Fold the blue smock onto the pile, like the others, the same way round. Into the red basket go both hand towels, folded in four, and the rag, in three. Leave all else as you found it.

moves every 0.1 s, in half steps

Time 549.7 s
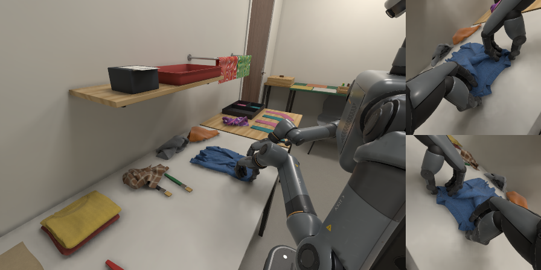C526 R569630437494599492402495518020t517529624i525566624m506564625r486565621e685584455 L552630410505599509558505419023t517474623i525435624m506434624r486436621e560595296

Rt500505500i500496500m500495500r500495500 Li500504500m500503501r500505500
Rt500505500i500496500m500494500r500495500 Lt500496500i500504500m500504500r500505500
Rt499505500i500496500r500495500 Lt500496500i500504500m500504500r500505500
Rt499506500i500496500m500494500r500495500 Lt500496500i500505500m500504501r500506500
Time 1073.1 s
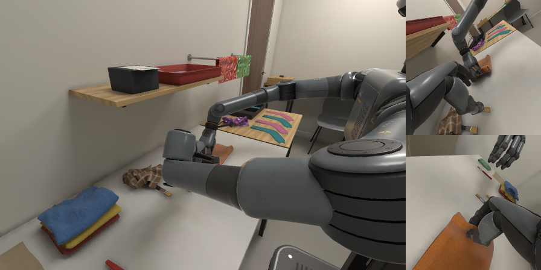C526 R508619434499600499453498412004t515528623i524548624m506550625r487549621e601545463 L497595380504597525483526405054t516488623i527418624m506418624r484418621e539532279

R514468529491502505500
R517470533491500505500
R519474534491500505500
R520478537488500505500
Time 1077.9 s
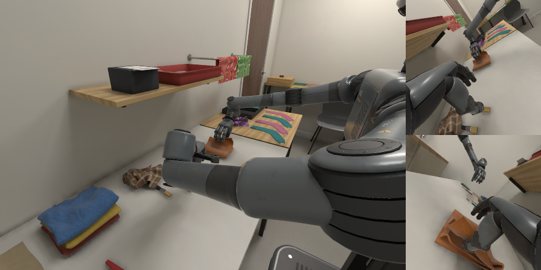C526 R531619477477588459456453424067t517505623i527588624m506589624r484588621e619556474 L497595380504597525483526405054t516488623i527418624m506418624r484418621e539532279

R505490509
R506488510e505488507
R508486511
R509480513
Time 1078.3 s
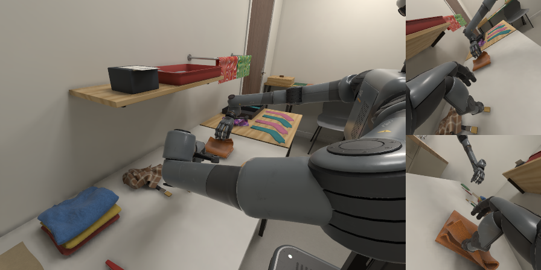C526 R532616479477588459456453424067t517505623i527588624m506589624r484588621e620554475 L497595380504597525483526405054t516488623i527418624m506418624r484418621e539532279

R510476516
R512472517
R514470518
R513470520
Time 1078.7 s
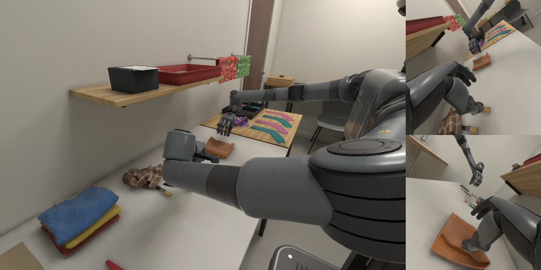C526 R535610483477588459456453424067t517505623i527588624m506589624r484588621e623552478 L497595380504597525483526405054t516488623i527418624m506418624r484418621e539532279

R511470519
R510472516
R509478513
R504488506
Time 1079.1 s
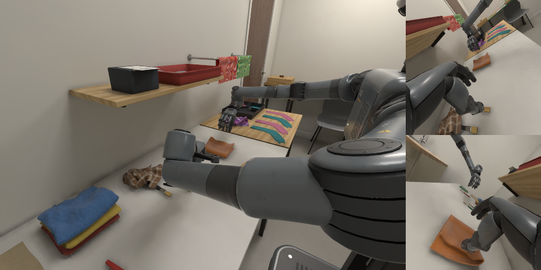C526 R537605486476588459456453424067t517505623i527588624m506589624r484588621e626550480 L497595380504597525483526405054t516488623i527418624m506418624r484418621e539532279

hold
R500500500
hold
hold
R513500506500506500500 L505500518500502500500t500497500i500504500m500503500r500504500
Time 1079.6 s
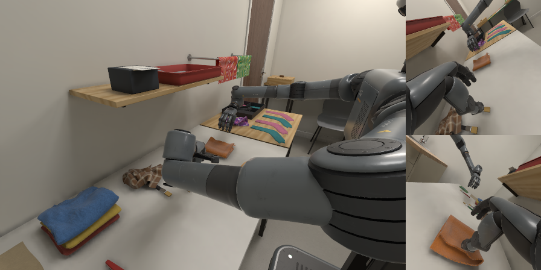C526 R537605486476588459455453424067t517505623i527588624m506589624r484588621e626549480 L497595380504597525483526405054t516488623i527418624m506418624r484418621e539532279

R524500514503514499500 L507504539500506500500t501491500i500505500m500502500
R539500521503522499500 L511506563500510500500t500498500i500502500r500502500
R548500524501526498500 L515508579500512500500t501494500i500504500m500502500r500501500
R553500524502528496500 L517512584500512500500t500502500i500500501
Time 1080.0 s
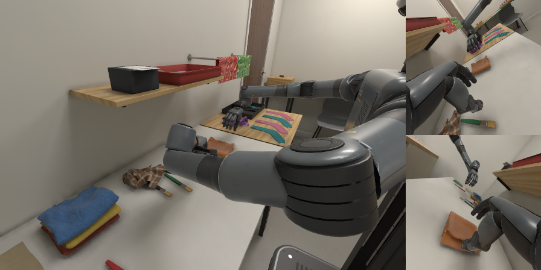C526 R545605491471589465442455432067t517505623i527588624m506589624r484588621e641548486 L500597394507597525475526407044t517482623i526422625m506421624r485421621e534536288

R552498521504530497500 L516512586500512500500i500500501m500501500
R552498517504530497500e592488508 L517514584500512500500i500499500
R549498513503530499500e589486501 L517516582502512501500
R547500508503530499500e579476499 L519518583502512501500
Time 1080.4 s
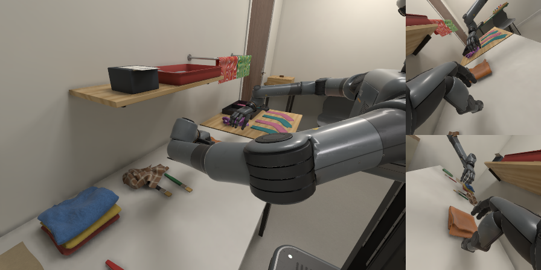C526 R556605495466591475427458446067t517505623i527588624m506589624r484588621e661545488 L503600412509597525467526409047t517485623i526422625m506421624r485421621e528541303

R545500504502528496500e572466495 L519518583500512500500
R543500499502528496500e564470492 L519518583499512502500
R542502496502530496500e562470488 L520520581499512502500
R543504494501530498500 L520518581502512501500
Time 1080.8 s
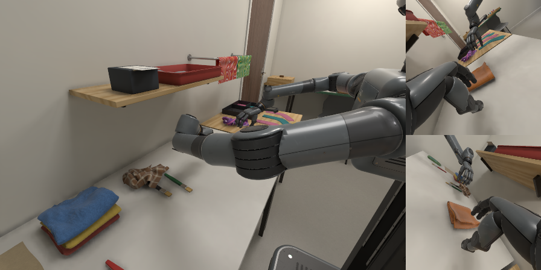C526 R565605495464592484416461463067t517505623i527588624m506589624r484588621e676538486 L508604430511597523458526413047t517485623i526422625m506421624r485421621e526546321

R544506493501528498500 L522520582502510501500
R543512490500528496500e543462485 L522520582500508500500
R541514489500528496500e537462485 L522520582500508500500
R540516486502528496500e527458486 L523522580501508503500
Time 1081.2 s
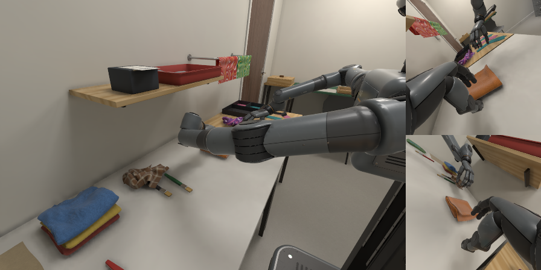C526 R574608494464593492409463482067t517505623i527588624m506589624r484588621e686529483 L512609448514597522452526416047t517485623i526422625m506421624r485421621e530550341

R541516485502528496500 L522526578501506503500
R537518485501526498500 L519534561502506501500
R530516484501522498500 L516542544500506500500
R527512486501520498500 L514542531500504500500e567526582
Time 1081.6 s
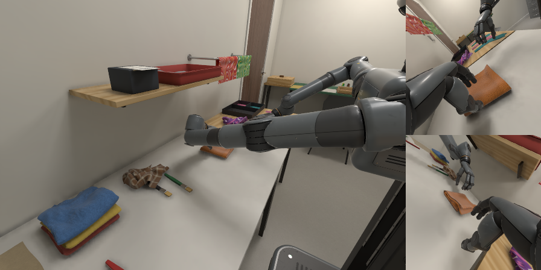C526 R582612491465594499406465499067t517505623i527588624m506589624r484588621e689520480 L517616460515596522448526419047t517485623i526422625m506421624r485421621e541556362

R518508491501514498500 L513532520500502500500e549518553
R512506493501508498500 L503520508e524508523
R508504493501506498500 L501512507501502503500e507498508
R507504495499506497500 L501512507e499488502
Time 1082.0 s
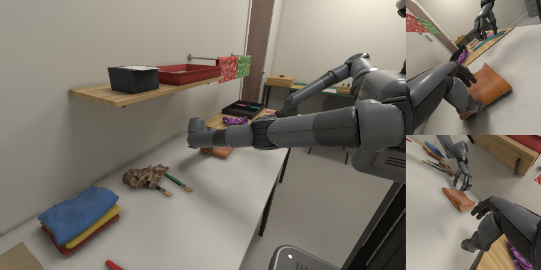C526 R584613489465594502406465505067t517505623i527588624m506589624r484588621e688516480 L519620463514597522447526419047t517485623i526422625m506421624r485421621e548559369

R507504495498504499500 L496516503500500500500e496480500
R505502498500502500500 L490512497e496480500
Le501486503
hold
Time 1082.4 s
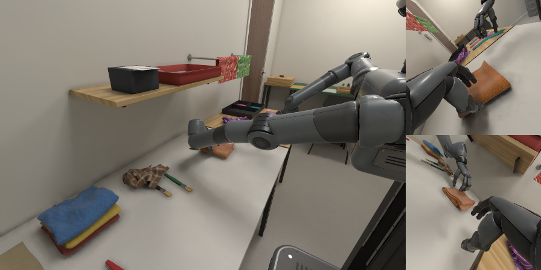C526 R585613489466594503406466507067t517505623i527588624m506589624r484588621e688516480 L517622462514597522447526419047t517485623i526422625m506421624r485421621e547557369

hold
hold
hold
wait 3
L501502498e510510503 B501500500
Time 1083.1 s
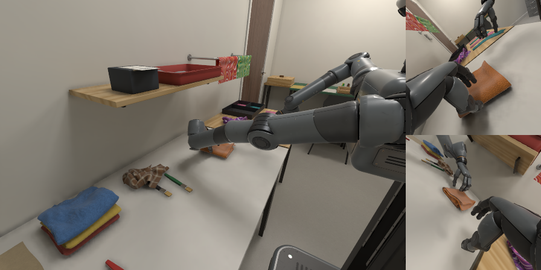C526 R585613489466594502406466507067t517505623i527588624m506589624r484588621e688516480 L517622462514597522448526419047t517485623i526422625m506421624r485421621e547557369

B502500500
L504500497
B502500500
L506500496
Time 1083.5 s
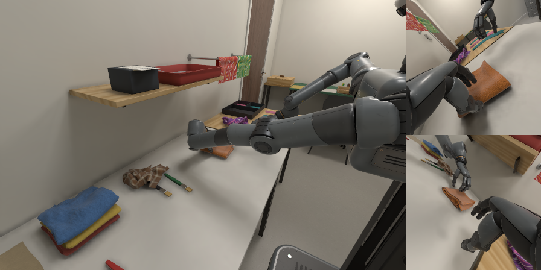C526 R585613489466594502406466507067t517505623i527588624m506589624r484588621e688516480 L517622462514597522447526419047t517485623i526422625m506421624r485421621e550561370

B502500500
L504502497
hold
hold
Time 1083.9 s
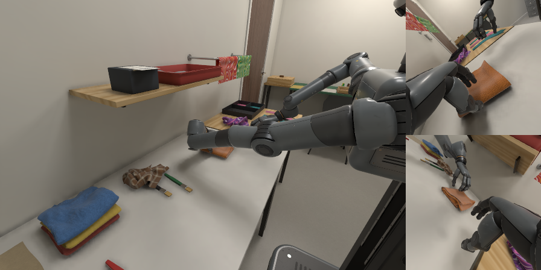C526 R584613490466594502406466507067t517505623i527588624m506589624r484588621e687516480 L517623462514597522447526419047t517485623i526422625m506421624r485421621e551563370

hold
hold
hold
hold
Le500494504
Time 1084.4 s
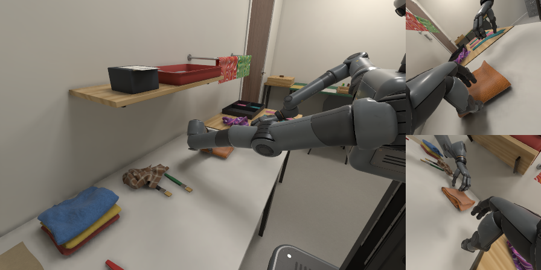C526 R584613490466594502406466507067t517505623i527588624m506589624r484588621e687516480 L517623462514597522447526419047t517485623i526422625m506421624r485421621e551563370

hold
Le496492507
hold
L500500500e491490505
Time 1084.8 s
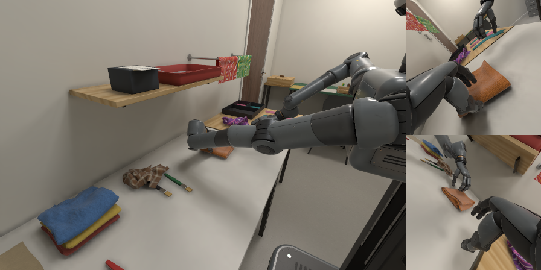C526 R584613490466594503406466507067t517505623i527588624m506589624r484588621e687516480 L517623462514597522447526419047t517485623i526422625m506421624r485421621e551562370

L504510491497498496500e471484486
L508504488e449474464
L512484490502500501500e437476442
L513464491504502504500e436478431
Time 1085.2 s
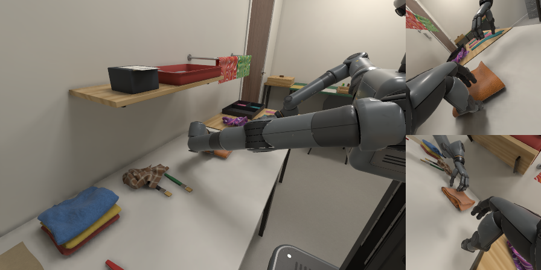C526 R584614490466594502406466507067t517505623i527588624m506589624r484588621e687516480 L519622460515596522448526419047t517485623i526422625m506421624r485421621e542558364

L514464485
L521480479
L520484483
L515490487
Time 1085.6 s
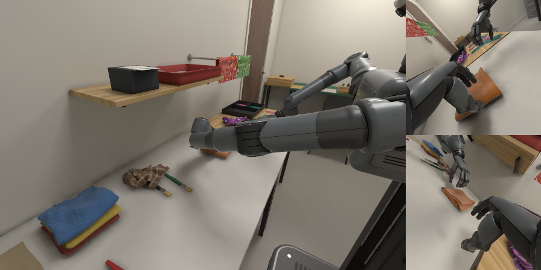C526 R584613490466594502406466507067t517505623i527588624m506589624r484588621e687516480 L523618457514597522447526419047t517485623i526422625m506421624r485421621e534554352

L508494493
hold
hold
hold
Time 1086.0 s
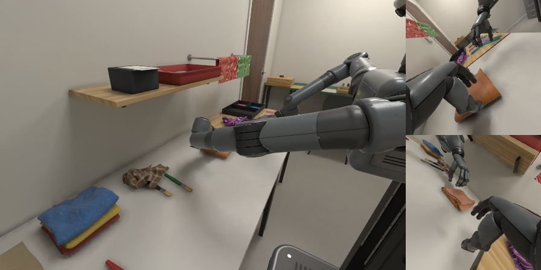C526 R584613490466594502406466507067t517505623i527588624m506589624r484588621e687516480 L524617456514597522448526419047t517485623i526422625m506421624r485421621e533553351

L503500499
L504500497 B502500500
L504500496 B504500500
L507500495 B505500500
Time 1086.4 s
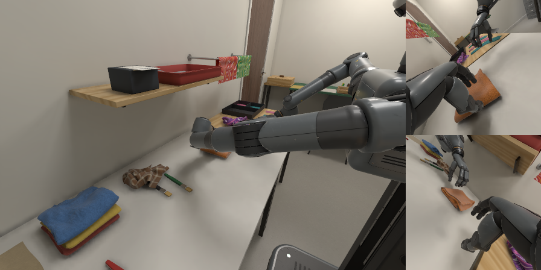C526 R583613490466594503406466507067t517505623i527588624m506589624r484588621e687516481 L524617456514597522447526419047t517485623i526422625m506421624r485421621e532553350

L510502494 B506500500
L513500491 B508500500
L517498488 B510500500
L517500488 B511500500
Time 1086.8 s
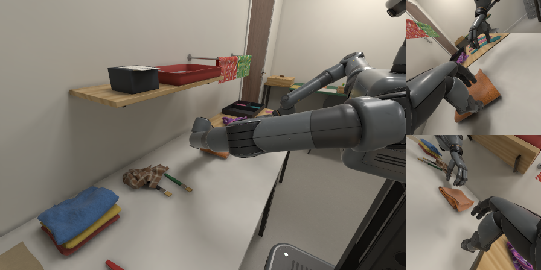C526 R580613492466594503406465507067t517505623i527588624m506589624r484588621e684516482 L524617456514597522447526419047t517485623i526422625m506421624r485421621e527552349

L520502487 B512500500
L522500486 B513500500
L525500486 B514500500
L526500484 B515500500
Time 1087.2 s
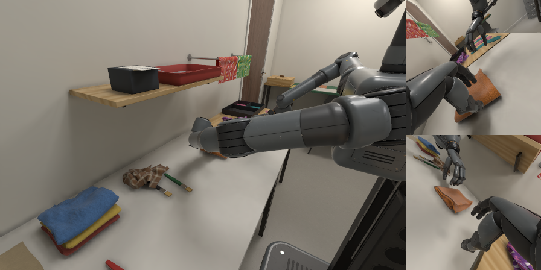C526 R575613495466594502406466507067t517505623i527588624m506589624r484588621e679516485 L524617456514597522447526419047t517485623i526422625m506421624r485421621e521551347

L527500482 B516500500
L526500484 B517500500
L528500485 B517500500
L529500483 B516500500
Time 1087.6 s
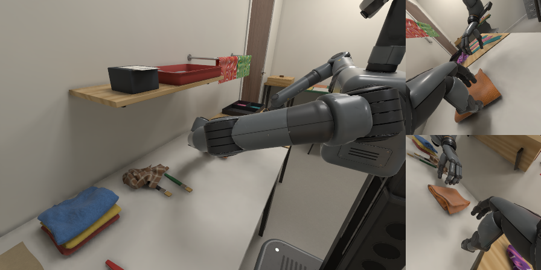C526 R569613499466594502406466507067t517505623i527588624m506589624r484588621e673516489 L524617456514597522448526419047t517485623i526422625m506421624r485421621e513550346

L528500480 B516500500
L529498481 B516500500
L526498484 B516500500
L525500486 B516500500
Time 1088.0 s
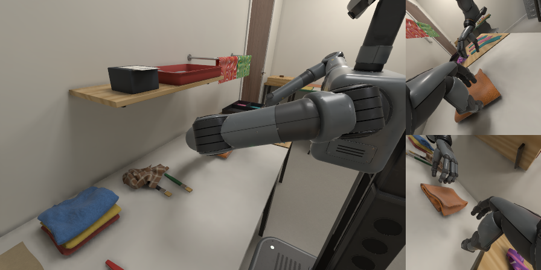C526 R563613502466594502406466507067t517505623i527588624m506589624r484588621e667516493 L524617456514597522447526419047t517485623i526422625m506421624r485421621e507549345

L525500486 B515500500
L525500486 B514500500
L523500485 B513500500
L520500486 B512500500
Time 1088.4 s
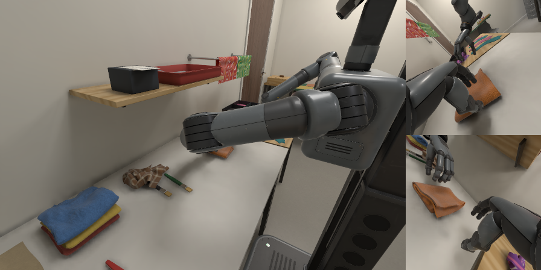C526 R558613506466594502406466507067t517505623i527588624m506589624r484588621e662516496 L524617456514597522447526419047t517485623i526422625m506421624r485421621e501548346

L517500488 B510500500
L516500490 B509500500
L512498493 B508500500
L510498494 B506500500
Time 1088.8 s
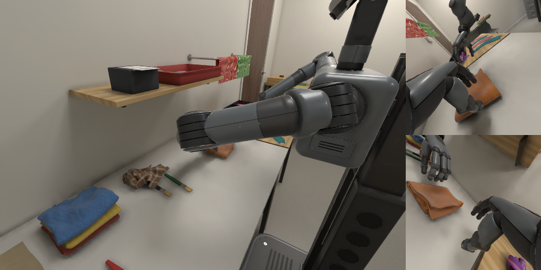C526 R555613508466594502406466507067t517505623i527588624m506589624r484588621e658516498 L523617456514597522448526419047t517485623i526422625m506421624r485421621e497547346

L507500495 B505500500
L506500496
hold
hold
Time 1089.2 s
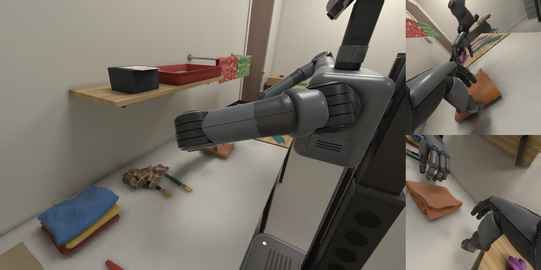C526 R554613508466594502406466507067t517505623i527588624m506589624r484588621e657516499 L523617456514597522448526419047t517485623i526422625m506421624r485421621e496547346

hold
hold
L500500500
hold
